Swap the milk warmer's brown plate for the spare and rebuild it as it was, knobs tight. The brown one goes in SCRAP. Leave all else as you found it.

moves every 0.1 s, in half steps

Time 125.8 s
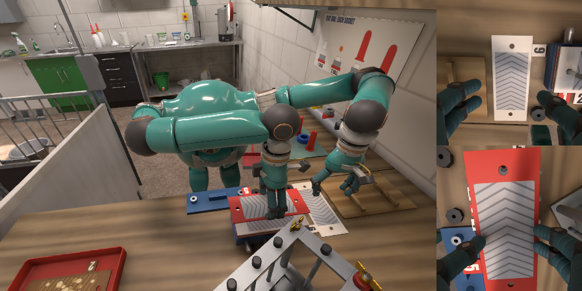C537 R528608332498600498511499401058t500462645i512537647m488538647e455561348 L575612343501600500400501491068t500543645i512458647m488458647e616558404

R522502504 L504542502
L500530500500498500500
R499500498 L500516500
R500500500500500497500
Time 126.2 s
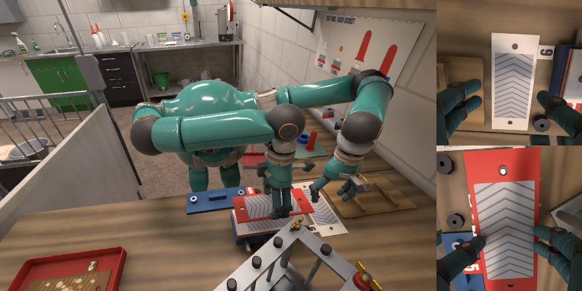C537 R529608333499600498511498401058t500462645i512537647m488538647e458562348 L575618343501600500401501489068t500543645i512458647m488458647e617560405

R500500500
hold
L498502501
R500504500 L498510504
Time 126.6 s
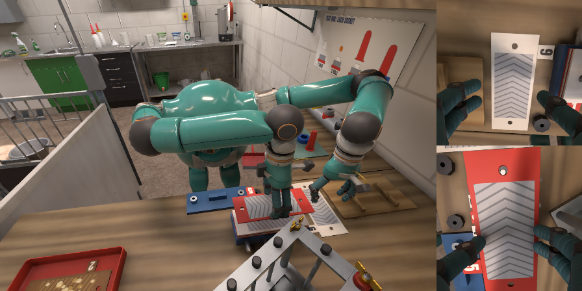C537 R529608333500600498511498401058t500462645i512537647m488538647e457562348 L575618343500600500401501489068t500543645i512458647m488458647e617561405

R500512500501500502500 L497520507
R499522498507500503500 L497532510
R500528497514500502500 L496542515
R500534497 L494546516499500498500
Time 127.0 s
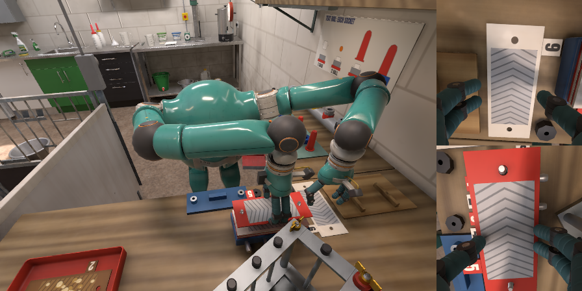C537 R529613332498600505511505401058t500462645i512537647m488538647e458565348 L574626346501600500401501489068t500543645i512458647m488458647e618562406

R500536500 L494546516e502504503
R500534500497500500500 L495536514
R500530500494500499500 L497524510t500496500i500504500m500504500
R500522503492500499500 Lt500493500i500507500m500507500
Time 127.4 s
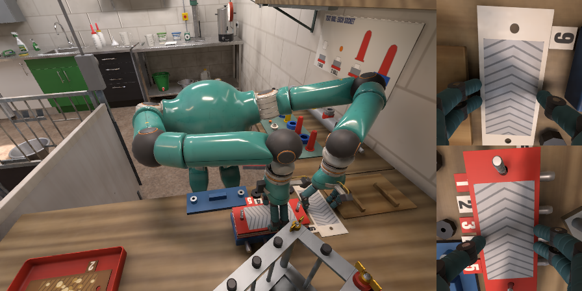C537 R529621333499600502511502401058t500462645i512537647m488538647e457569346 L573632348501600500401501489065t500542645i512459647m488459647e618563406

R498514504489500498500t500533490i500475494 L500504500502500499500t500491499
R500508503t500524494i500482496m500481496 Lt500479496i500516497m500516497
Rt500506499i500496499m500495499 Lt500468490i500525494m500525494
R502500499t500494500i500506500m500505500 Lt500467490i500526494m500526494
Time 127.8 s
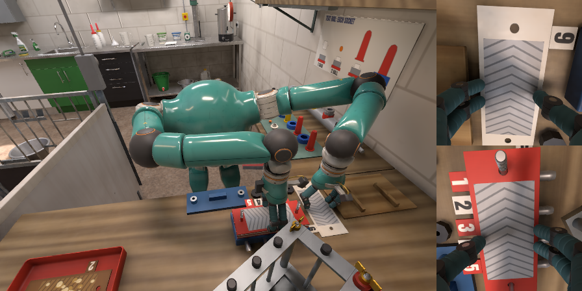C537 R529622333499600498511498401058t500462645i512538647m488538647e456569346 L573632348502600500401502489058t500538645i512462646m488463647e618563406

Rt500492500i500507500m500507500
Rt500490500i500508500m500508500
Rt500492500i500504500m500504500
Rt500497500i500501500
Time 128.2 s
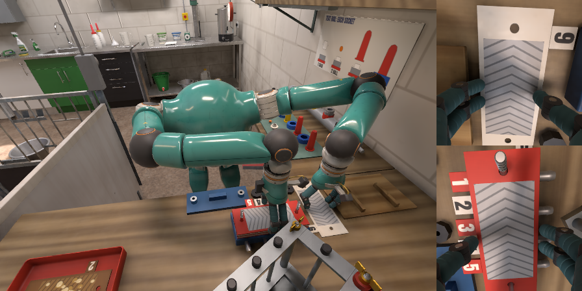C537 R529622333499600498511498401074t500453645i512545647m488544647e456569346 L573632348502600500401502489058t500538645i512462646m488463647e618563406

Rt500501500
hold
Rt500502500
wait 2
R500488500 L501492502
R500474500 L501476502
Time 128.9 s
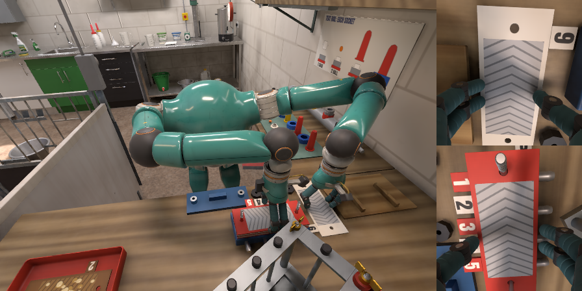C537 R529620333499600498511498401073t500454645i512545647m488544647e456569346 L573631348502600501401502489058t500538645i512462646m488463647e618563406

R500456500 L499452498
R500446500 L499434498
R498444501 L500422500
R495450504t500504500i500496500m500496500e501464512 L500418500
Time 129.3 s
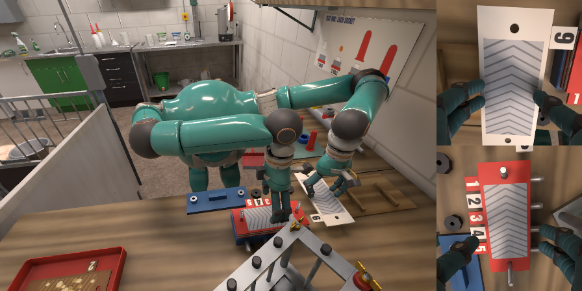C537 R529609333499600498511498401073t500454645i512544647m488544647e457563348 L573616348502600500401502489058t500538645i512462646m488463647e618561407

R479466515t500512500i500488500m500488500e480472502 L495422496500506500500
R459482529t500512500i500488500m500488500 L485432493500516500500
R433494548t500512500i500488500m500488500 L462450485500538500500
R414498565t500512500i500488500m500488500 L439468477500562500500e467476455
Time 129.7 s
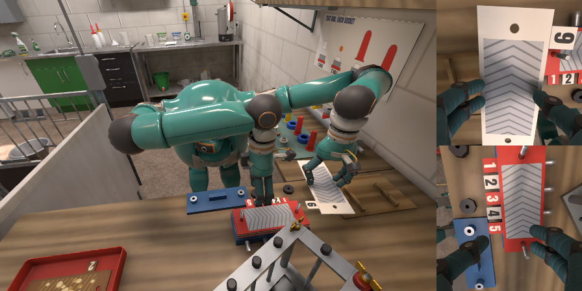C537 R518605341500600497511498401046t500468645i512531647m488531647e447559346 L567603346502600500400502510058t500538645i512462647m488463647e615557404

R402502573503498500500t500503500i500497500m500497500 L417486471500582500500e458478442
R399506572t500513497i500489498m500489498 L405500467500596500500e451486432
R414520562t500503500i500498500m500498500 L401510465500602500500e446492428
R435534550t500512497i500490498m500490498 L402514467500602500500
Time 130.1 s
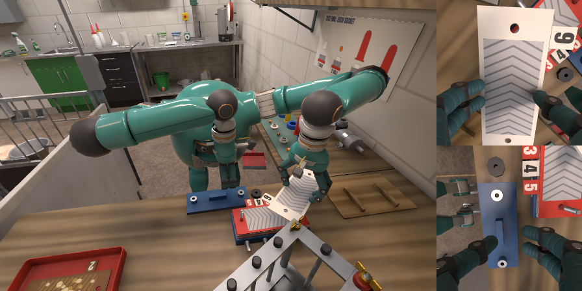C537 R499608355500600498512498401029t500477644i512523646m488523646e427558345 L547604339502600499432502573058t500538645i512462647m488463647e604553390

R461548531t500499502i500499501m500499501 L405514467500598503500
R482552513t500508498i500493498m500493498 L415516470500590503500
R495544504t500496502i500502501m500502501 L439512477498566501500e456504460
R500532500t500496501 L462506485500542500500
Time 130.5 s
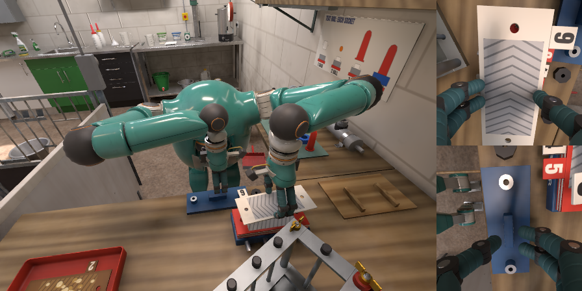C537 R495618358500600499512499401022t500480645i512520646m488520646e422563344 L530607333501600498484502599058t500538645i512462647m488463647e593555377

R501518502501500502500 L481502494500520500500
hold
Ri500501500m500501500 L501500502498500501500
hold
